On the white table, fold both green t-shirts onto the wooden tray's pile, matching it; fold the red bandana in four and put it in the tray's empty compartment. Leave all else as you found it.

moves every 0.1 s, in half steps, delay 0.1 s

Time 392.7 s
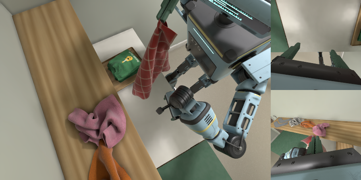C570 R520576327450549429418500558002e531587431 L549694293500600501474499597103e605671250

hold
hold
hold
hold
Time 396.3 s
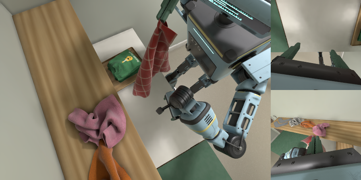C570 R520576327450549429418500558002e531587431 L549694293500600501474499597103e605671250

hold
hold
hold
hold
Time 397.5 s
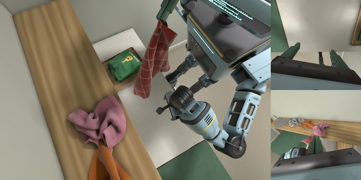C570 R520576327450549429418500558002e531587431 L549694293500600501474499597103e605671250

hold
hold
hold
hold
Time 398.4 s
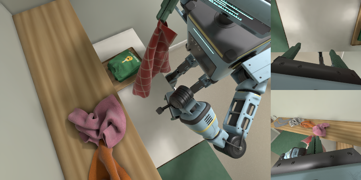C570 R520576327450549429418500558002e531587431 L549693293500600501475499597092e605671250

L523444493499520517460e541440475
R502500501 L527432495500526520461e547434476
L526426497501528521500e552434478
L525422498501528521500e552434484
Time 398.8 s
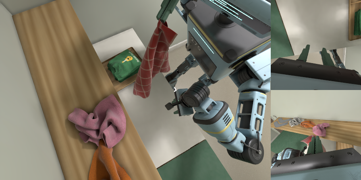C570 R520576327450549429418500558002e531587431 L554681292487599501491498600034e613659245

L521420499500526520500e545448488
L518422500499526522500
L513420501501526522500
L510420502501524522500
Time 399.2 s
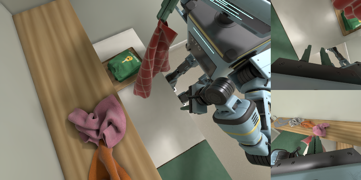C570 R520576327450549429418500558002e531587431 L558664292472596505511498599031e622648243

L504416502502524525500
L499416502502522525500
L496412505502520525500
L494410508502520528500
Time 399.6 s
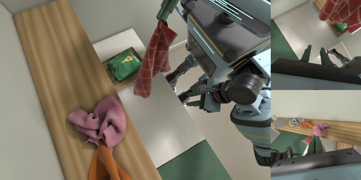C570 R520576327450549429418500558002e531587431 L559646293457589512528501596031e626644242

L493408510503518530500
L493406510503516530500e498476504
L491404514503516530500e490472506
L491402515503516530500e488472507
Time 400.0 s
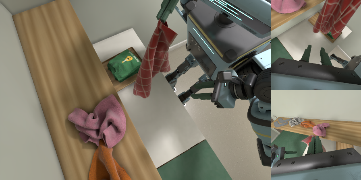C570 R520577327450550429418500558002e531587431 L558626295440578521540506591031e626639243

L490400517503514530500
L489402519503514532500
L486406520501514531500
L483404523501514531500
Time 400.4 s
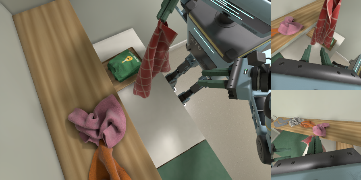C570 R520577327450549429418500558002e531587431 L555604299427562530548515587031e622633245

L473408529499512530500
L460416534497512530500
L446426541498510528500
L437436541498510523500
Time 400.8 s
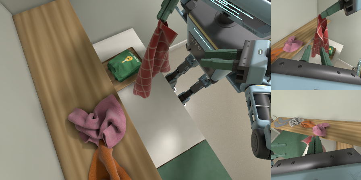C570 R520576327450549429418500558002e531587431 L549585305419545536551527581031e614627249

L444452534499508517500
L463470522499504513500
L482486509
hold
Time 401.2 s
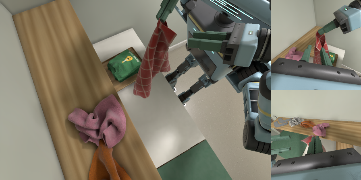C570 R520576327450549429418500558002e531587431 L539576312416537540552534579031e604622254

L500500500
hold
L497502501
L488506507
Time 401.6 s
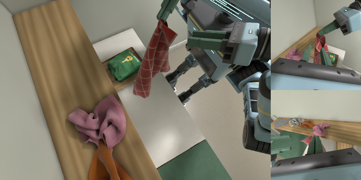C570 R520576327450549429418500558002e531587431 L538576312416536540551534579031e604622255

L477510511
L468514516
L466514517
L467514518
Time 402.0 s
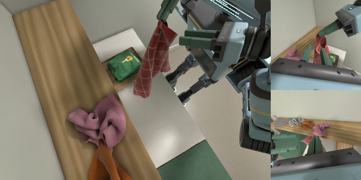C570 R520576327450549429418500558002e531587431 L533578314416536539552534579031e602622256

L471512515
L474512512502500501500
L480510510
L488506507
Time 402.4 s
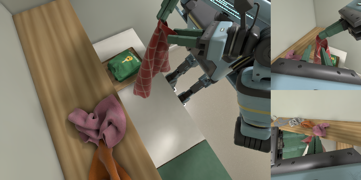C570 R520576327450549429418500558002e531587431 L527581317416536540552534579031e598624257

hold
hold
hold
L501500498500500500491
hold
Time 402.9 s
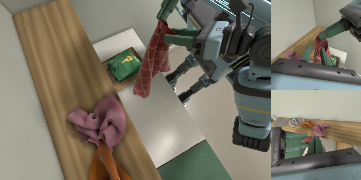C570 R520576327450549429418500558002e531587431 L526581318416536540551534579031e597624258

L500500500500500500491
hold
L500500500500500500493
hold
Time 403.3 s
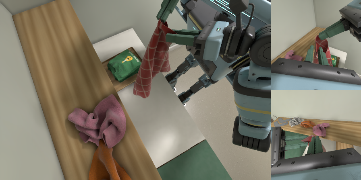C570 R520576327450549429418500558002e531587431 L526581318416536540551534579017e597624258

L500500500500500500496
hold
L500500500500500500497
hold
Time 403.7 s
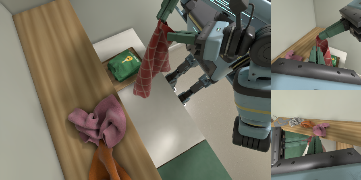C570 R520576327450549429418500558002e531587431 L526581318416536540551534579002e597624258

hold
hold
hold
hold
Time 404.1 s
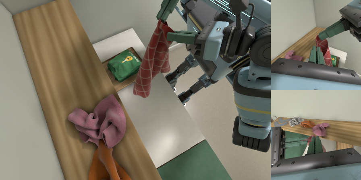C570 R520576327450549429418500558002e531587431 L526581318416536540552534579002e597624258

hold
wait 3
R500500500500500500523
hold
hold
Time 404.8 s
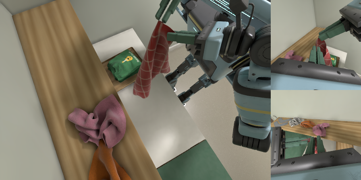C570 R520576327450549429418500558016e531587431 L526581318416536540552534579002e597624258

hold
hold
hold
hold
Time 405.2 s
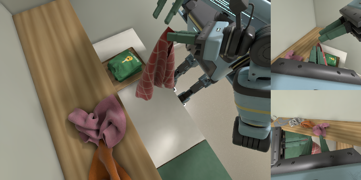C570 R520576327450549429418500558025e531587431 L526581318416536540552534579002e597624258

hold
hold
R493494510501502498500e495506497 L505504498497500492500
R485488522501506498500e487512499 L509508495497498483500
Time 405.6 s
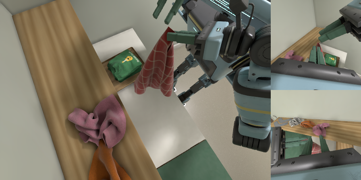C570 R520576327450550429418500558025e531587431 L526581318416537540552534579002e597624258

R475488535500508500500e480516504 L511512496495496473500
R469492543500508500500e476520513 L512514499492496470500
R458504551501508498500e467530518 L509516500490500473500
R448512555501510498500e463534527 L507516499488502479500
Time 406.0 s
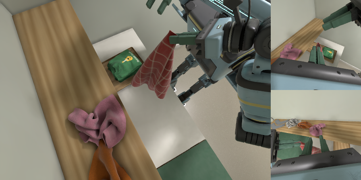C570 R514574335446550432422500562025e527590432 L529584317423553536556527579002e596619261

R444524549500508500500 L504512500486504487500
R444530544500506500500 L504508502486506491500
R446540541500506500500 L501510503487508494500
R449540538500506500500 L503506504488508497500
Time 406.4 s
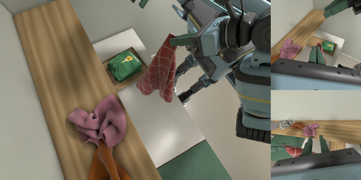C570 R503580345443550435425501566025e519597440 L530587317430564533561529574002e595615263

R458534529 L501506503492506498500
R472524518502504501500 L500504500495502497500
R488512507
R497504501
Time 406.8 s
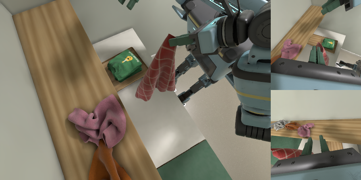C570 R495586351441550437427500569025e515603447 L530588318433567531564532570002e594614265

hold
hold
hold
hold
